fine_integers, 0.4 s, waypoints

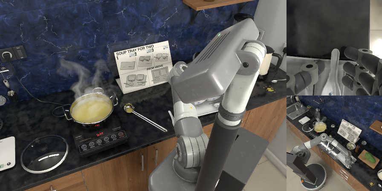R 192 -707 46, -13 -23 -96, -88 47 0, 32, tips 0 -29 176, 30 27 178, 0 27 178, -30 27 178. Base. Camera -147 517 1086, 50 -56 -66, -75 -66 -1
19233,-70654,4597,14885,-24931,1954,3231,0,-2906,17627,3034,2662,17811,0,2655,17791,-3034,2661,17828,0,0,0

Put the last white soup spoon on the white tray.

20128,-69113,9393,14129,-25720,2165,3625,0,-3107,17627,3034,2863,17811,0,2856,17791,-3034,2861,17828,-2,0,-3
